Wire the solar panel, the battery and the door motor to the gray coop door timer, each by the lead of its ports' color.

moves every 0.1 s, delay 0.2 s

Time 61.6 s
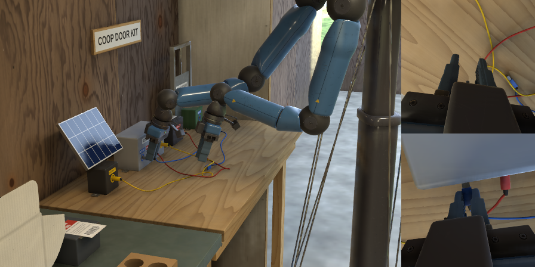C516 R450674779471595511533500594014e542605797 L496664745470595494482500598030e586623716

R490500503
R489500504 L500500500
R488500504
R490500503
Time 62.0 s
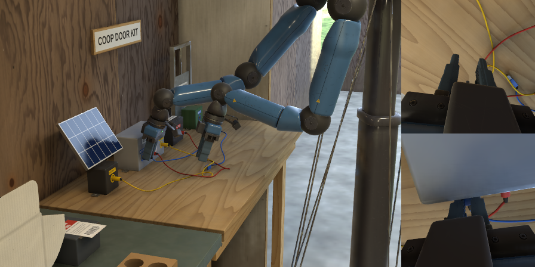C516 R448674780472595510533499594014e538601797 L497664745470595494482500598030e586623716

hold
R494500502
R498500500500500502500
R501500499
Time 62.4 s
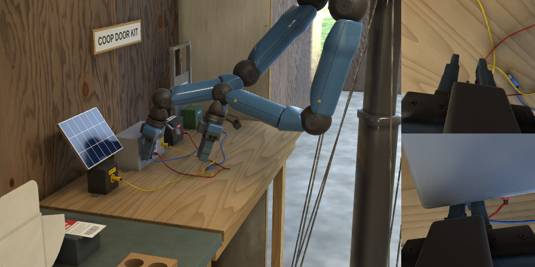C516 R448674780472595511533499594014e538601797 L497664745470595494482500598030e586623716

R503500499
hold
hold
R502500499500500500516
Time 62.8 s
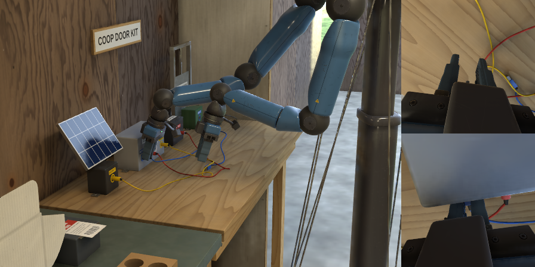C516 R447674780470595511533500594014e540603797 L496665745470595494482500598030e586623716

hold
hold
R502500499500500499500
R500499500
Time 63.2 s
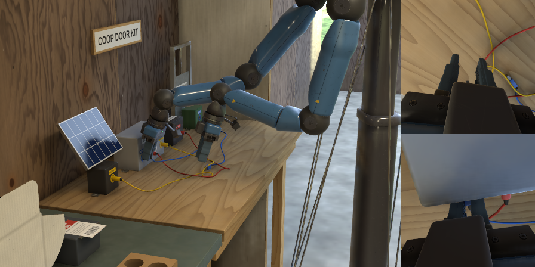C516 R448675780470595511533500594026e540603797 L496665745470595494482500598030e586623716

hold
hold
hold
hold
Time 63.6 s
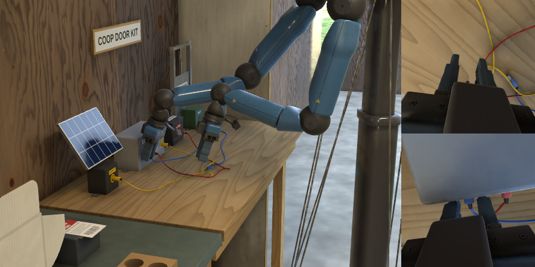C516 R448674779471595511533500594030e540603797 L497664745470595494482500598030e586623716

R499499500
R500498500
R506492499
R513486496
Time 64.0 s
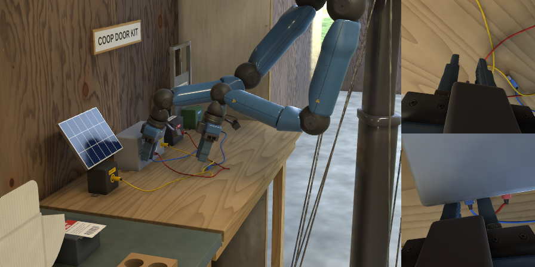C516 R448674780471595511533500594030e540603797 L496664745470595494482500598030e586623716

R523485492
R532485493
R535485507500497500500
R534484523500493500500
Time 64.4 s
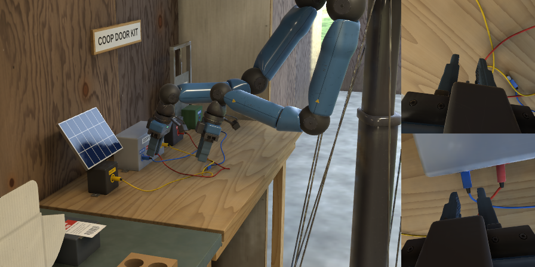C516 R457668777471595511533500594030e550610798 L496665745470595494482500598030e586623716

R532487535500491500500 L501501505501496499500
R529491542500490499500 L501502510502490497500
R527496544500490499500 L502504515503484495500
R527500544500490500500 L502505519504479493500
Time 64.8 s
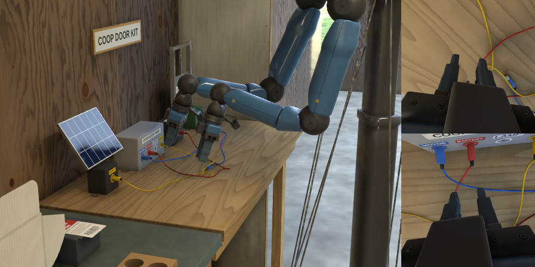C516 R471662790469595506521500598030e565619807 L497665747472596494475499597030e584622717

R527502544501490500500 L503505521505477493500
R527504543501490500500 L503505521506476493500
R527507542500490500500 L503505521506476493500
R526510540500491499500 L503506523505477493500
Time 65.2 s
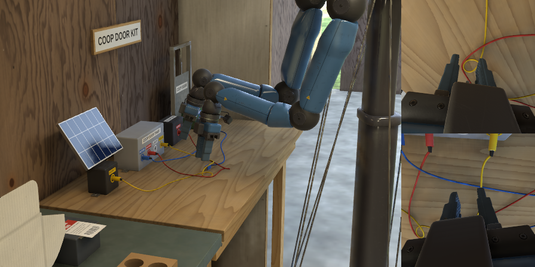C516 R483662809469595502506500600030e580624814 L498668756485599493443497582030e577620722

R520510532501493499500 L503511527505477493500
R514508523501495500500 L502515530505478494500
R507505512 L502515526504483495500
L502513519503489497500
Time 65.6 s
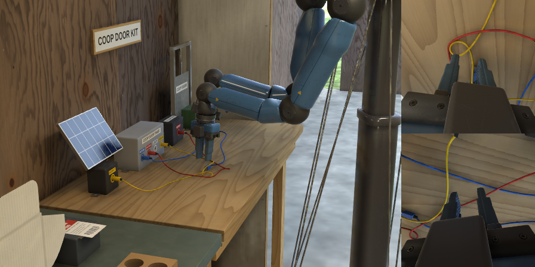C516 R493666823469595498494500600030e589625816 L499672767497600497418499558030e570616728

R500500499500500500500 L501507510502495499500
R500499499 L500502503
hold
hold
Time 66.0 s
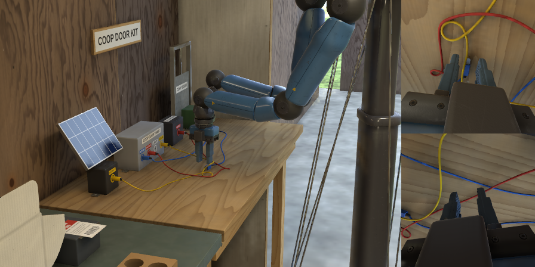C516 R493667824469595498494500600030e590625816 L500676773500600500413500549030e567614730

L496502499500499500489
L491504498500498500500
L488505498
L488507498
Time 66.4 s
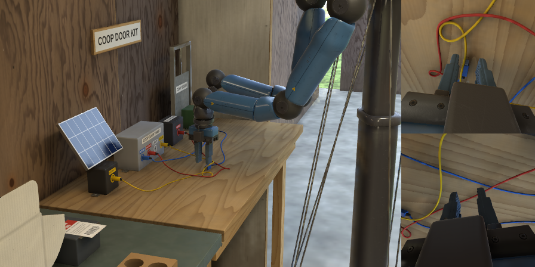C516 R493667824469595498494500600030e590625816 L498677772500600500412500548030e566613731

L491510498
L495513498
L501512498
L505509498
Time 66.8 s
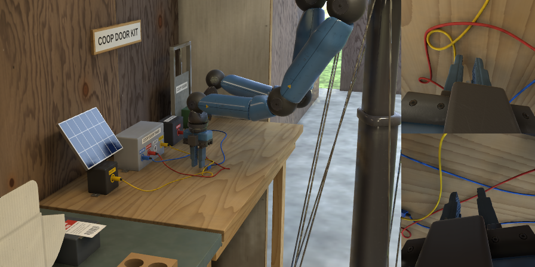C516 R493667824469595498494500600030e590625816 L494682772500600500412500548019e562611732

L509506496
L511503495
L510501501
L507500507
